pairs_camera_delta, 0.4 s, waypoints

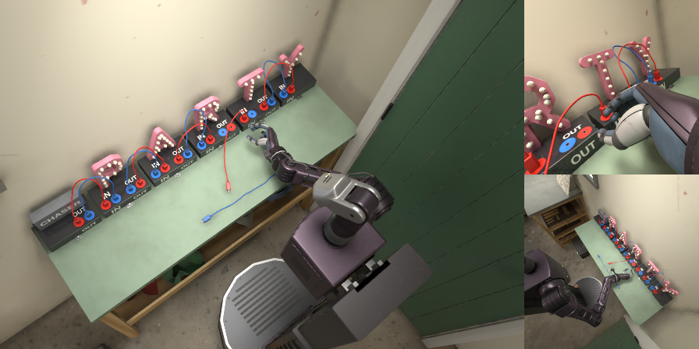R -36 -142 1559, -85 -21 49, 38 -89 27, 20, tips 13 24 104, 20 56 105, 5 56 105, -8 34 52, -18 33 48. Base. Camera 2285, 11 -41 -90

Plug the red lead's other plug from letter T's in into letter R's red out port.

position x=-6 y=+36 z=-25 rotation rx=+0.4 ry=-2.4 rz=-27.9 grip=+1 thumb thumb_x=-1 thumb_y=-1 thumb_z=+0 index index_x=+1 index_y=+0 index_z=+0 middle middle_x=+0 middle_y=+0 middle_z=+0 ring ring_x=+0 ring_y=+0 ring_z=+3 little little_x=+0 little_y=+0 little_z=+1 | base forward=+0 left=+0 turn_left=+0.0
